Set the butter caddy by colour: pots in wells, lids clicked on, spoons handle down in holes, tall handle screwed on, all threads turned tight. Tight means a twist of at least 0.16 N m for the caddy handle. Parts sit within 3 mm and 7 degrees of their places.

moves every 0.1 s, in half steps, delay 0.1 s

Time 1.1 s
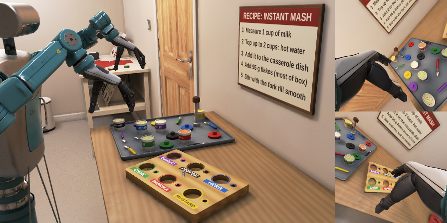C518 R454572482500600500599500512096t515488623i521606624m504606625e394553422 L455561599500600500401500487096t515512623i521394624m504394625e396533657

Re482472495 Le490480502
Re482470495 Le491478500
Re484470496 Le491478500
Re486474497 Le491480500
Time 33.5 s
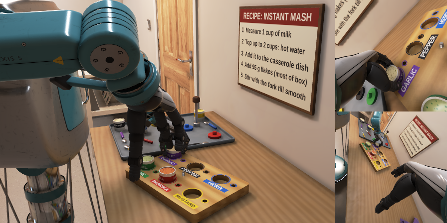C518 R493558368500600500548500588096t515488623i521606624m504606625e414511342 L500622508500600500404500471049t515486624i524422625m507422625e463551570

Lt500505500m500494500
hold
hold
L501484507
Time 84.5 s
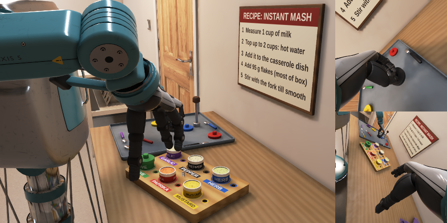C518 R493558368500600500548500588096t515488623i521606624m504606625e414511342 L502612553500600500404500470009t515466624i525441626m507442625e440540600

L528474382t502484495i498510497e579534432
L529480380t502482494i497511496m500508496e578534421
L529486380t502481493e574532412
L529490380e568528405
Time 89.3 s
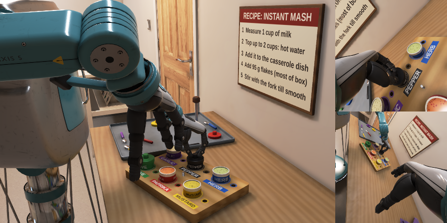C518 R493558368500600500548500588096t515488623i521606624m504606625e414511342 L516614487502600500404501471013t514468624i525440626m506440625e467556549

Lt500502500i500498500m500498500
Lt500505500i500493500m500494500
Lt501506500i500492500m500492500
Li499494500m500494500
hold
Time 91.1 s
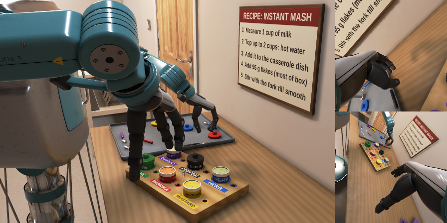C518 R493558368500600500548500588096t515488623i521606624m504606625e414511342 L530607528501600500404501471028t515475624i524432625m506432625e461544580

L537516617
L536522615
L535528607500500500500
L530538596
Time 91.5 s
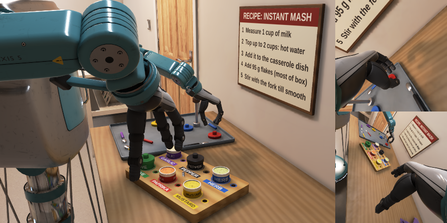C518 R493558368500600500548500588096t515488623i521606624m504606625e414511342 L539611552501600499404500471028t515475624i524432625m506432625e456543586

L519546565
L511546532500500500500e505510489
L504528509
hold
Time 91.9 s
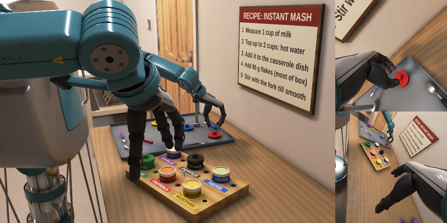C518 R493559368500600500548500588096t515488623i521606624m504606625e414511342 L542620564500600499404499471028t515475624i524432625m506432625e457544585

hold
hold
hold
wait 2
L500518500502500501500
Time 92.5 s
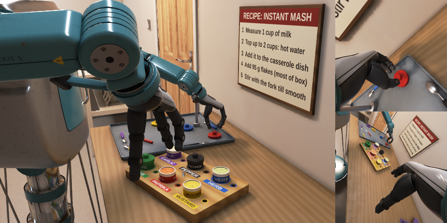C518 R493558368500600500548500588096t515488623i521606624m504606625e414511342 L542620564500600499404500471028t515475624i524432625m506432625e457544585

L500534500
L499534497
L498522499
L500512500
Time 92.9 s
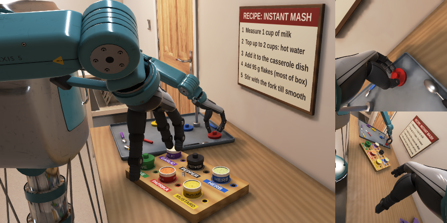C518 R493559368500600500548500588096t515488623i521606624m504606625e414511342 L542626564500600500404500471028t515475624i524432625m506432625e457547582

hold
hold
Lt500497500i500502500m500503500
Lt500495500i500504500m500505500
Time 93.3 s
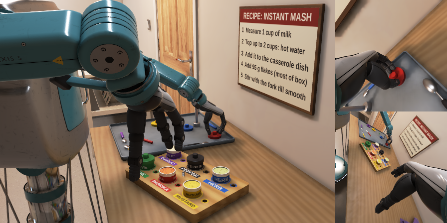C518 R493558368500600500548500588096t515488623i521606624m504606625e414511342 L542626564500600500404500471028t515475624i524432625m506432625e457548582

Lm500505500
Lt500495500i500504500m500505500
Lt500495500i500504500m500505500
Lt500495500i500504500m500501500
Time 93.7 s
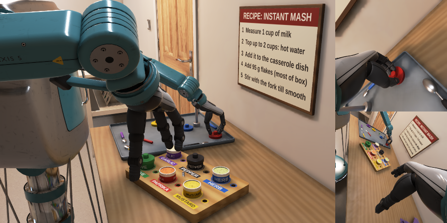C518 R493558367500600500548500588096t515488623i521606624m504606625e414511342 L542626564500600500404500471018t515470625i524436625m506438626e457548582

Lt500494499i500499500
Lt500494500
Lt501491497i499505499m500506498
Lt502483493i498510497m500511496
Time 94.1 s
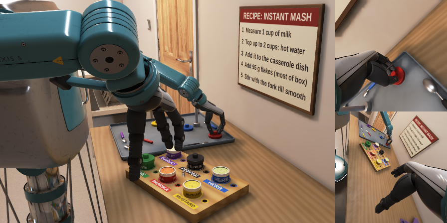C518 R493558367500600500548500588096t515488623i521606624m504606625e414511342 L542626564500600500404500471012t515464624i524437625m506438625e457548582

Lt503477490i498514496m499514494
Li498512496m499512495
hold
hold
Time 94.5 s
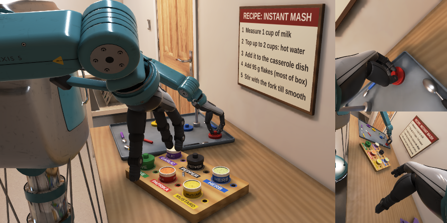C518 R493558368500600500548500588096t515488623i521606624m504606625e414511342 L542627564500600500404500471009t515464624i524439625m506441625e457548582

L495470488500502500500
L487440473500506500500
L476430445500512500500
L461442418500514500500
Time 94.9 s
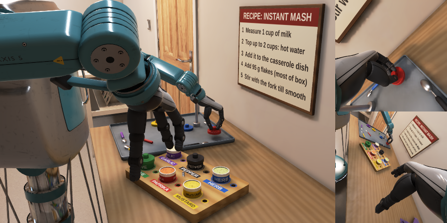C518 R493558368500600500548500588096t515488623i521606624m504606625e414511342 L539617558500600500403500475009t515464624i524439625m506441625e455544586

L454456401500516500500e501488507
L449466396499516502500e505492498
L449474393499516502500e511502488
L448482391499516502500e515510479
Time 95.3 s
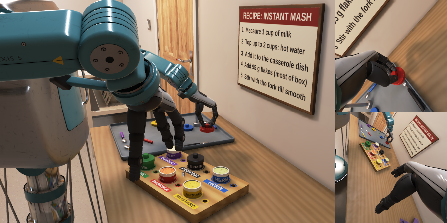C518 R493558368500600500548500588096t515488623i521606624m504606625e414511342 L527609534500600500401500488009t515464624i524439625m506441625e456543586

L448486391500516500500e520514470
L449486389500516500500e523516463
L446490390499516502500e525518454
L448494391499516502500e526520448
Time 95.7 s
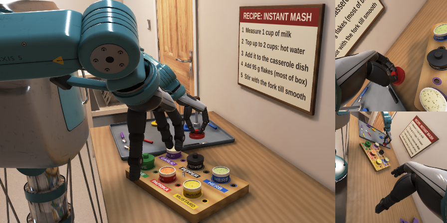C518 R493558368500600500548500588096t515488623i521606624m504606625e414511342 L517606513500600500400500498009t515464624i524439625m506441625e460546579

L448496391500516500500e527522442
L448498391500518500500e526522435
L448500391499518502500t501478491i498512496e523522429
L449502392500516500500e519522422
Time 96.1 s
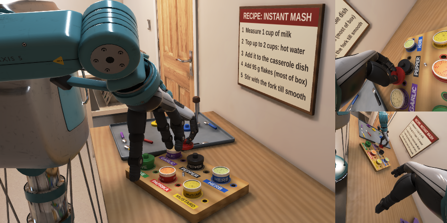C518 R493558368500600500548500588096t515488623i521606624m504606625e414511342 L505606490500600500401500511009t515464624i524439625m506441625e466551565

L448506395500514500500e516522419
L453510402500514500500
L466518429500512500500
L480524459500508500500
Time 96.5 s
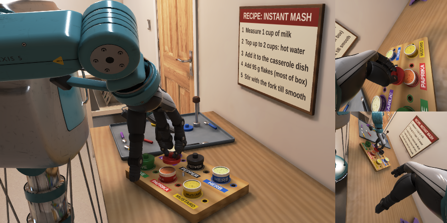C518 R493559367500600500548500588096t515488623i521606624m504606625e414511342 L496608471500600501402500520008t515464624i524440625m506441625e468556549

L490518484
L497508496
hold
hold
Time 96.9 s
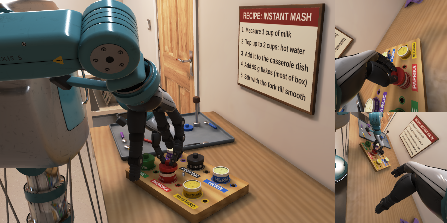C518 R493558368500600500548500588096t515488623i521606624m504606625e414511342 L494610469500600500402500522008t515464624i524440625m506441625e467557547

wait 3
L496502500
L493504501498500499500
L495508502
L499510502
